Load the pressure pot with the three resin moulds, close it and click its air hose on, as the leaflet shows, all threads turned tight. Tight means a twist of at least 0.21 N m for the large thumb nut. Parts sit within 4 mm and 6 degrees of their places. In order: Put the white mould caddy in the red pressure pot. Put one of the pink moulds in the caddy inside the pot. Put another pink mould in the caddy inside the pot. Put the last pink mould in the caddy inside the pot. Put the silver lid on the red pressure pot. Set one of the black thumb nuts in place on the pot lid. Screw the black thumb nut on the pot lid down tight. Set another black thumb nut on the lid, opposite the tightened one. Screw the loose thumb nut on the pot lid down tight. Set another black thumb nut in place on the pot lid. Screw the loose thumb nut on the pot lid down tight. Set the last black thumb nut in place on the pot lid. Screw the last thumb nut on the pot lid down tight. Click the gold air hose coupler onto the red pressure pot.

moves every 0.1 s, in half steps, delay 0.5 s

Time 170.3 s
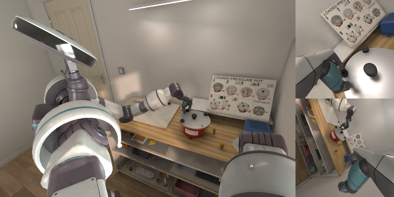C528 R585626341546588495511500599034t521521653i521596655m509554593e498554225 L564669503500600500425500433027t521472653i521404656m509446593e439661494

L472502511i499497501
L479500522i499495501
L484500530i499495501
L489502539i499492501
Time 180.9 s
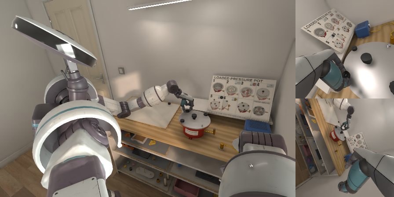C528 R585627341546588495510500599034t521520653i521596655m509554593e498554225 L566670507500600501402501479011t526463653i523418655m509445580e433656503

hold
L501500498
L500500500500500500500t494475491i504529490
hold
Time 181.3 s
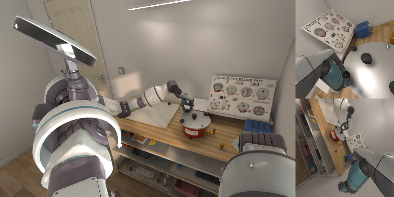C528 R585627341546588495511500599034t521521653i521596655m509554593e498554225 L566670507500600501402500479012t526463653i523418655m509444578e434656503

hold
hold
Lt496482495i504521494
Lt499495499i501506499
Lt500501500i500499500
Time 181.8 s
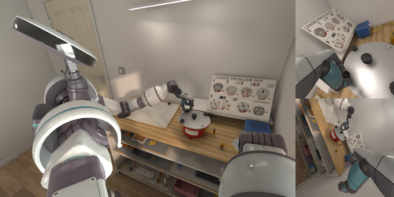C528 R585627340546588495511500599034t521521653i521596655m509554593e498554225 L566670507500600501402501478012t525463653i523418655m509444578e434656503

hold
Lt499501500
Li500500499
Lt499503500i500497500
Lt498506500i500495500m500501505
Lt497506500m500501507
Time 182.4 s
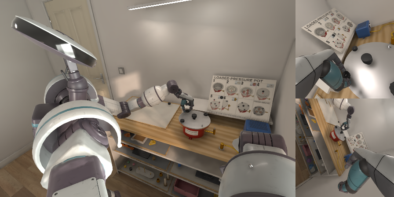C528 R585627340546588495511500599034t521521653i521596655m509554593e498554225 L566669508500600501402500478015t526465653i523416655m509444578e434656503

Lt497504500i500498500m500499509
Lm500500508
Li500501500m500500507
Lt499500500m500501505
Lm500500502
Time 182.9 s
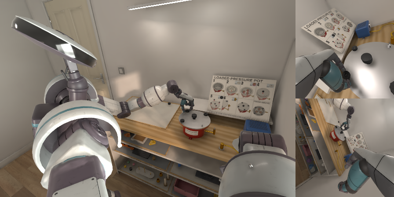C528 R585627340546588495511500599034t521521653i521596655m509554593e498554225 L566670508500600501402500479022t524471653i523412655m509445582e434656503

Lm500500501
Lm500500501
hold
hold
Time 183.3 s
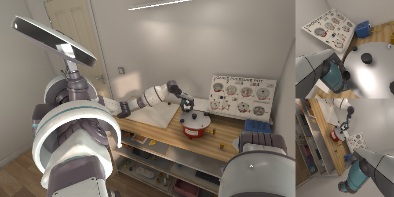C528 R585627340546588495511500599034t521521653i521596655m509554593e498554225 L566670508500600501402500479023t522472653i523412655m509445591e434656503

L503500499499504502500
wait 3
L497482501t500501500i500499500
L496460505500498500500t500505500i499495500
L488444530501496498500
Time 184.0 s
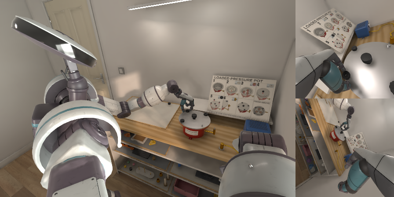C528 R585627340546588495511500599034t521521653i521596655m509554593e498554225 L566670507500600500402500480023t522472653i523412655m509446593e434655503

L478446558500492500500
L468446582498490499500
L465446591498488499500
L465458591500490500500
L469470586500490500500
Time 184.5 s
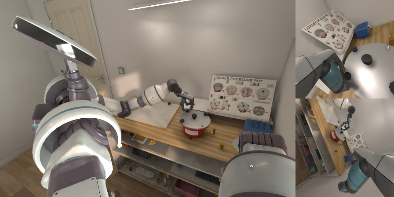C528 R585627340546588495511500599034t521521653i521596655m509554593e498554225 L566664508500600500402500480027t522474653i522409655m509445593e435653505

L472490577500490500500
L474510572500490500500
L472532573500492500500
L469542585500490500500
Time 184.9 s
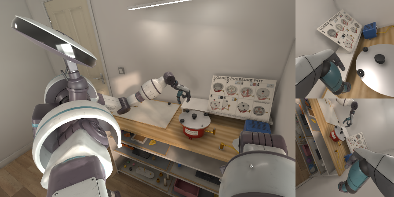C528 R585627340546588495510500599034t521521653i521596655m509554593e498554225 L560655522500600500403500474030t522477653i522407655m509445593e432649510

L465550591502488501500
L464552593502488501500
L464552593500488500500
L466552592500490500500
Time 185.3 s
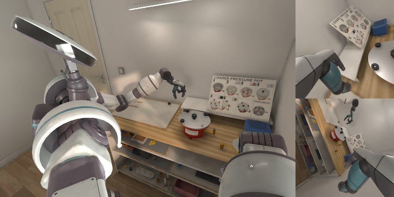C528 R585627340546588495510500599034t521520653i521596655m509554593e498554225 L554653540500600500406500467030t522477653i522407655m509445593e426645515

L466554594500488500500
L466552594503488499500
L465550591503488499500
L467546584503490499500
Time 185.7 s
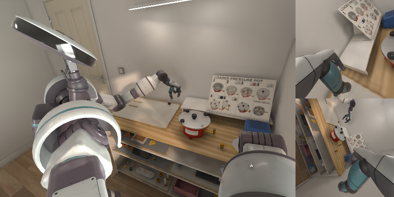C528 R585627340546588495510500599034t521520653i521596655m509554593e498554225 L547663558500600500409500459030t522477653i522407655m509445593e420646517

L474536567503492499500
L485526545502494501500
L493514523
hold
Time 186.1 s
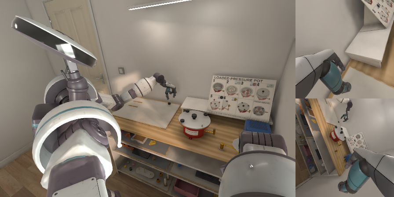C528 R585627340546588495510500599034t521521653i521596655m509554593e498554225 L540673577500600499412500452030t522477653i522407655m509445593e417645518

hold
hold
hold
L506518500
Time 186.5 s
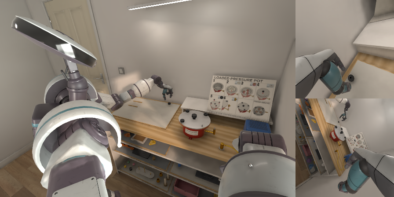C528 R585627341546588495510500599034t521521653i521596655m509554593e498554225 L535680589500600499414500448030t522477653i522407655m509445593e416644519

L513540501
L518560498
L517564500501500498500
L513560501
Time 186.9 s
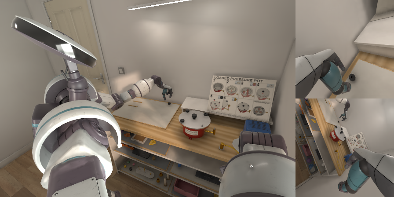C528 R585627340546588495511500599034t521520653i521596655m509554593e498554225 L535680590500600500415500448030t522477653i522407655m509445593e417644519

L506550500
L502526501
L500508500
hold
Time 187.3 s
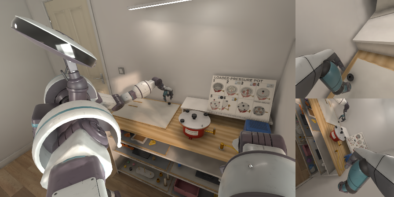C528 R585627340546588495511500599034t521521653i521596655m509554593e498554225 L538689590500600500415500448030t522477653i522407655m509445593e420646516

L500500500
hold
hold
Lt500496500i500503500
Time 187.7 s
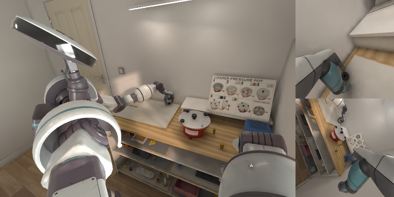C528 R585627340546588495511500599034t521521653i521596655m509554593e498554225 L539697590501600500415500448030t522477653i522407655m509445593e421648515

Lt500493500i501506500
Li501506500
Lt500495500i501506500
Lt500496500i501506500
Lt499496500i500506500
Lt499496500i500506500
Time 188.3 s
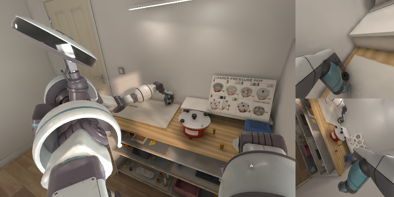C528 R585627340546588495511500599034t521521653i521596655m509554593e498554225 L539697590501600500415501448029t522476653i522407655m509445593e421648515

Lt500495500i500506500
Lt501498499i501503499
Lt501494498i501506498m500500497
Lt501490497i501509497m500501496
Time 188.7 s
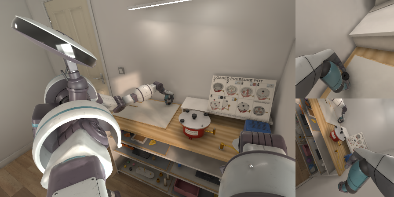C528 R585627340546588495511500599034t521521653i521596655m509554593e498554225 L539697590501600500415501448019t522469653i523415655m509445593e421648515

hold
L501496498i501509498m500500496
L501480496m500500496
L504462489m500500496
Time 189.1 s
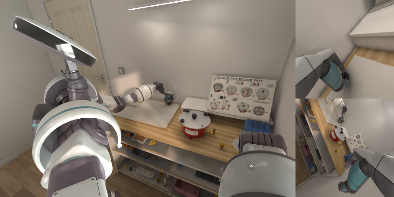C528 R585627340546588495511500599034t521521653i521596655m509554593e498554225 L539697590501600500415501448015t521467654i523419656m509445593e421648515

L511444466m500500496
L519438439
L526434422m500500496e494502500
L529432415
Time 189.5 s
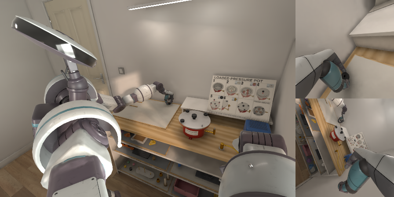C528 R585627340546588495511500599034t521521653i521596655m509554593e498554225 L539696590501600500415501448013t521466653i523419655m509446588e421648515

L528434412m500500497
L528436410
L528434412m500499498
L530432413
